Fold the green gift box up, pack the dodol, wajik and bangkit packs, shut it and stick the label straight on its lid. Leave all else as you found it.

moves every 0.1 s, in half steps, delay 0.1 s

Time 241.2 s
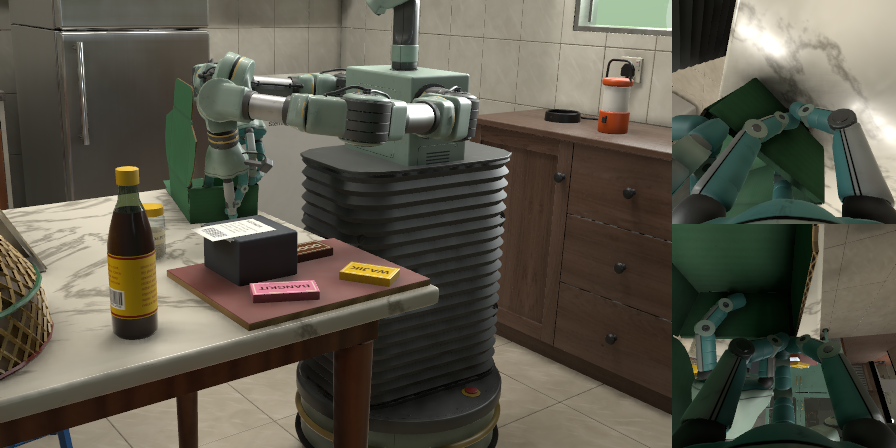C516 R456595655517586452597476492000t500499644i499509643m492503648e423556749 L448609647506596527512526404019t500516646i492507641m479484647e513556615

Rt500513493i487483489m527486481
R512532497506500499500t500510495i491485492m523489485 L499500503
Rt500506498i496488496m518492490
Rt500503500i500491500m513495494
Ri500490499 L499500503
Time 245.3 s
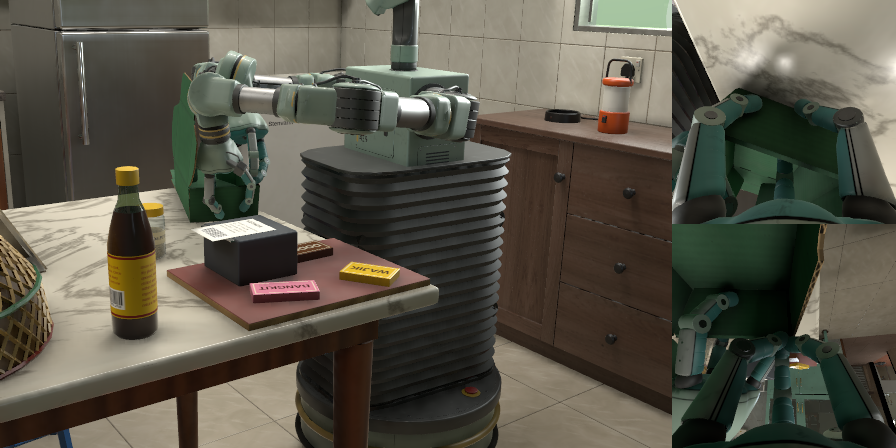C516 R458594654518587453597476491000t500498645i499509644m491502649e424555747 L444607646508597521457522412036t500522647i528480648m481490646e509551620

R500464504t500486501i513504503m494507498 L497494502498530508500i492506499m500499500
R496462524499500498500 L498482501495520508500i496507499
R489464551499502498500t500495501i508499502m496504501 L501464502493510509500i498506499
R476468580501512495500 L502440503491504512500
R463474597504522488500t500501500i502497500m500499500 L504424507489502516500t500501500i501501500m499499500
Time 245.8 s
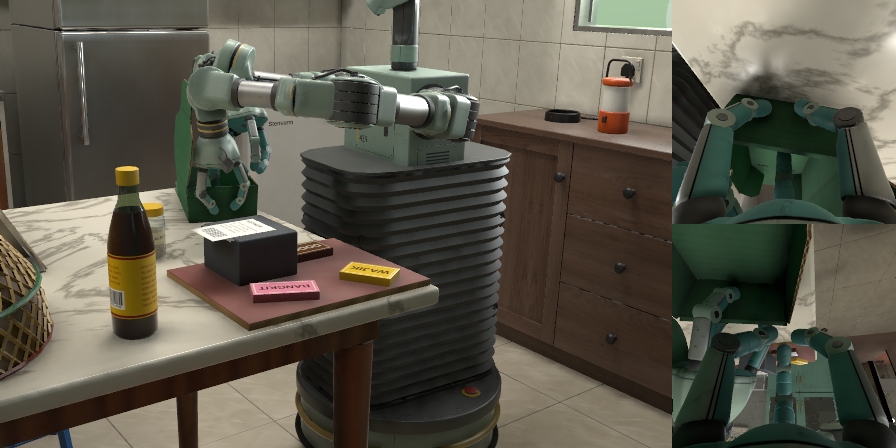C516 R457588658518587453596475491017t500483646i512511647m486508647e423551750 L443604646506598517439517423029t500522647i519487647m481489646e508548621

R452480603508532481500m501499500 L506426510490508515500
R448488604509536480500 L510442513492518510500i501500500
R446490600509538480500 L512464516498526504500
R447490599509536480500 L511478519500530500500
R447488599508536479500 L511486519501530497500
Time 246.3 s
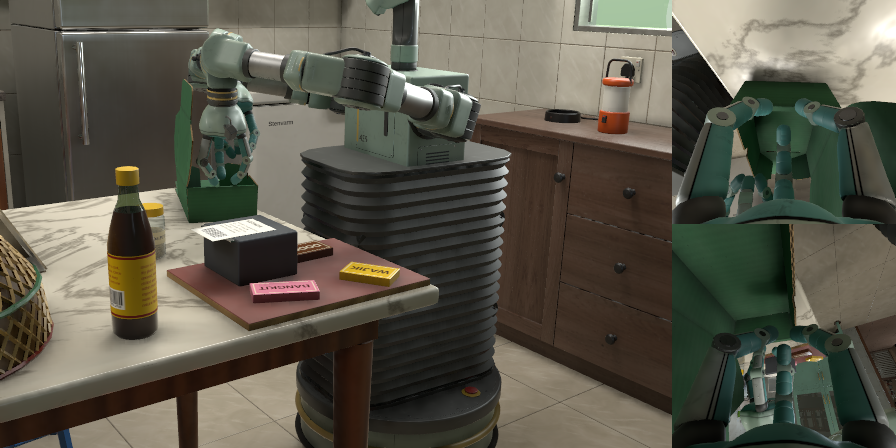C516 R447584680518587453588465468016t500484646i513508647m486508647e418552773 L444591648498599510431506428030t500523647i520488647m480488646e512540620

R447488599508536479500t500501500i499499500m502499500 L511488519501530497500
R444492597508538479500t500504500i496497500m505497500 L511490519501530497500
R437496594509538480500t500504500 L512492521501530497500
R427502588509538480500t500504500i496497500m505497500 L512492521501530497500
R417506583508536481500t500504500i495497500m505497499 L514490520501530497500
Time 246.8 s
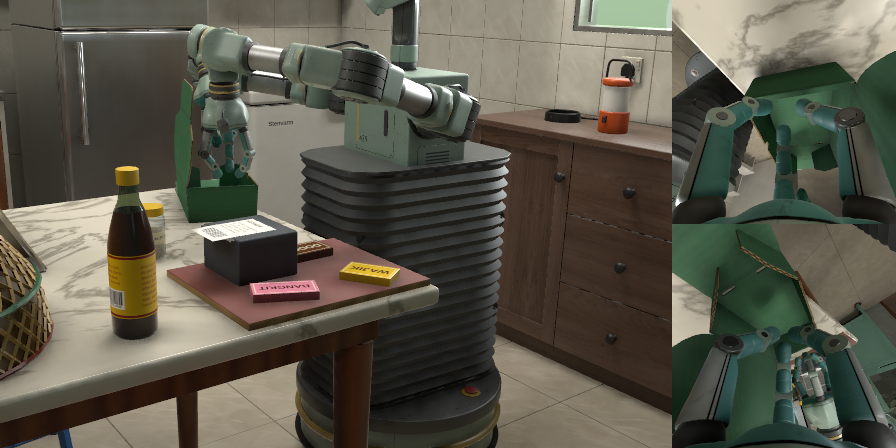C516 R434582702518586453568454443009t500487646i511507647m490506647e418554796 L446589652503599511416508446030t500523647i520488646m480488646e511537622

R410512580509536480500t500504500m505497499 L513490518501530497500
R409512578509536480500t500504500i495497500m504498500 L512490516501530497500
R418512573508534481500t500505500 L511492514501528497500
R429510564507530484500t500502500i497499499m502499499 L510492513499522498500
R453506542504522491500t500505498i493496496m507496496 L508494509500514500500
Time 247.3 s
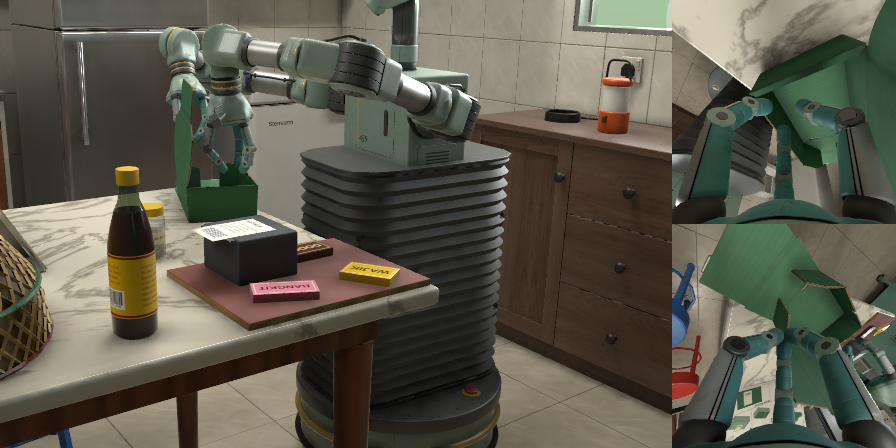C516 R414585720519586453541450424000t500491647i507504648m493504648e422557811 L449587656507599510406510467030t500523647i520488646m480488646e510534624

R477502521i492496496m508496496
Ri493496496
hold
hold
Rm507496496
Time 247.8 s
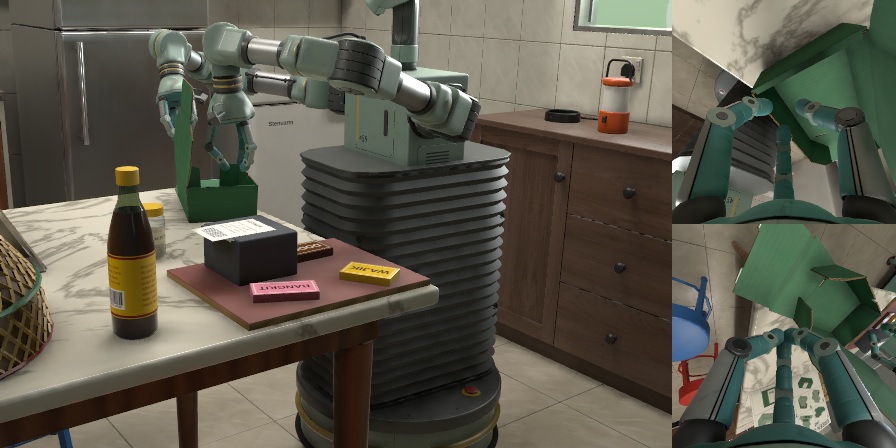C516 R407586726518586453531450420000t500492647i506504648m494503648e423558815 L449587657508599509404510473030t500523647i520488646m480488646e510534625

hold
hold
R504496495 L503498498
Rm506496496
hold
Ri494496496
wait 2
Ri494497497
Rt500510497i496498499m504497499
Rt500522494i500502502m499500502
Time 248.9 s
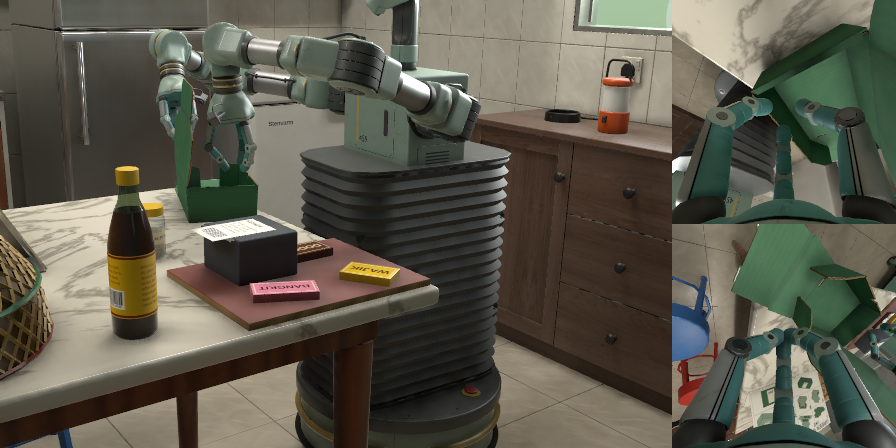C516 R407586725518586453532450420000t500492647i507503647m494503647e423557815 L449587657508599509404510473030t500523647i520488646m480488646e510534625

Rt500531489i505506506m493503506
Rt500534484i505506505m492502506
Rt500528485i506503504m492500504
Rt500513491i498499500m500498501
Rt500506496i498499500m499500501
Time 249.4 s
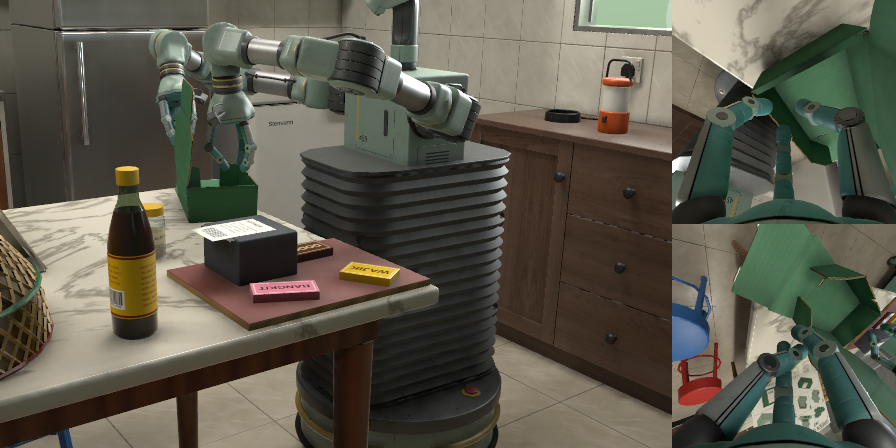C516 R407586725518586453532450420024t500526635i513512654m485508655e423557815 L449587657508599509404510473030t500523647i520488646m480488646e510534625

Rt500505496i498499500
L504498500500502500500
Rt500503498m501500500 L506500506498512501500
Rt500502499i501501501 L507500512499522503500
Rt500501500 L509500518498532504500
